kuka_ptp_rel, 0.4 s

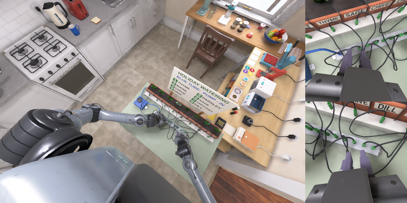R joints 2 41 -63 99 6 -40 41, 345 -143 1000, 49 22 -85, 45 -89 3, 21. L joints 6 29 -63 99 7 -52 34, 371 52 1030, 49 -21 -85, -45 -89 -4, 21. Torso joints 787. Base. Camera 202 31 1891, 25 19 -95, 60 -80 0

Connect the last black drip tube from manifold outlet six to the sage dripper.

R: PTP_REL {A1 -0.77, A2 5.35, A3 4.29, A4 4.11, A5 -19.64, A6 -6.03, A7 7.37}
L: PTP_REL {A1 -7.18, A2 6.02, A3 10.59, A4 5.29, A5 -21.11, A6 -4.81, A7 5.72}
